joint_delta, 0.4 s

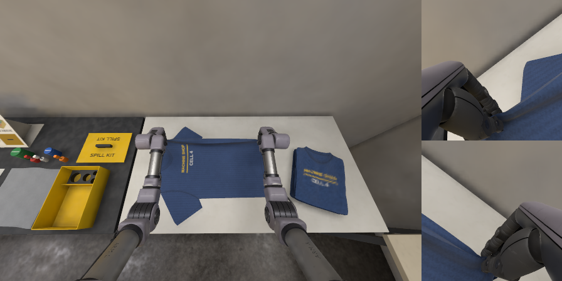R joints 25 4 67 6 -52 -2, 635 -308 105, 5 0 -100, 100 0 5, 0, tips 13 37 125, 21 52 126, 5 52 126, -11 48 122, -28 48 110. L joints 24 3 68 3 -52 -1, 631 293 105, 5 0 -100, -100 -1 -5, 0, tips 14 -36 125, 21 -50 126, 5 -51 126, -11 -48 122, -28 -49 110. Torso joints 612. Base. Head 0 63. Camera 223 0 885, 45 0 -89, 0 -100 0

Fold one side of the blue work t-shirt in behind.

R500501514501485501500t508546474i498474486m500486492r500499499l500500500 L497501518500489501500t507455474i498526486m500513493r500500500l500499500 B500500500
